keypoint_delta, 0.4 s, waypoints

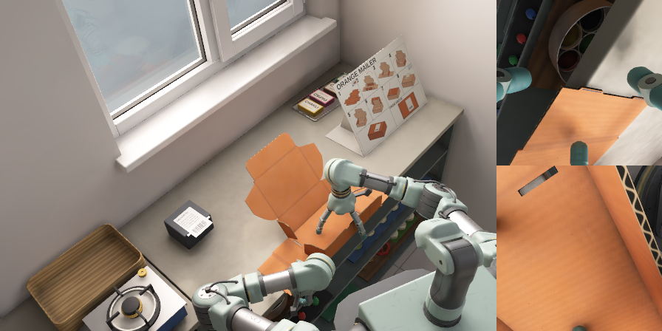R 150 1275 984, 4 100 -4, -27 -2 -96, 142, tips 0 -82 146, 71 41 147, -72 42 146. L -41 1281 765, -35 87 35, -92 -25 -30, 90, tips 0 53 147, 45 -26 146, -46 -27 146. Base. Camera 1291, -9 70 71, 99 13 0

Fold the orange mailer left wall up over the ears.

R499514503505503485509497501t500508503i498498500m509491504 L483497517495500498504502501t500500500i500500500m500500500 B500500500
